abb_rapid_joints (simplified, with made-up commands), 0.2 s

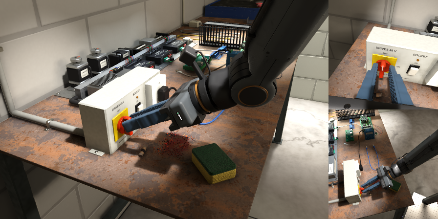R joints -7 10 144 -52 -42 24, 585 208 70, 63 61 -49, 69 -72 -1, 25. Torso joints 492. Camera 49 356 395, 81 -34 -47, -40 -92 -3
MoveAbsJ [-7.2,9.6,144.0,-52.2,-41.6,24.2], v10, fine, tool0;
g_MoveTo 25.0;
Set_torso [492.2];

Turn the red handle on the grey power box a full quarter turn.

MoveAbsJ [-7.3,10.4,143.9,-51.3,-42.2,23.3], v20, fine, tool0;
